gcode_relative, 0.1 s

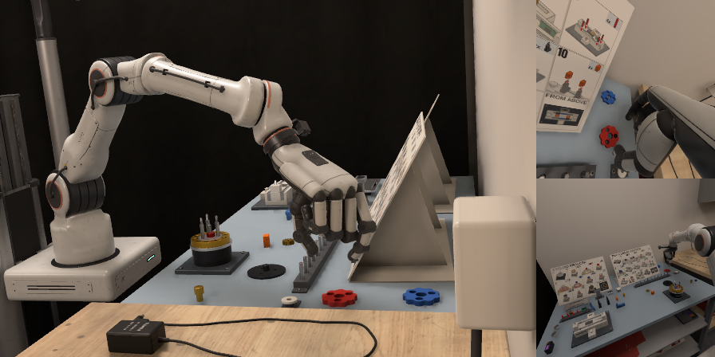R 760 -353 87, -2 -4 -100, 90 -43 -1, 39, tips 21 24 169, 22 108 169, 9 62 105, -14 57 94, -31 55 85. Base. Camera 941 -1378 424, -26 95 -19, 96 25 -9

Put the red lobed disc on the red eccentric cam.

G91 G1 X3.0 Y-2.3 Z-10.6 A0.5 B-0.2 C1.9 S39.3
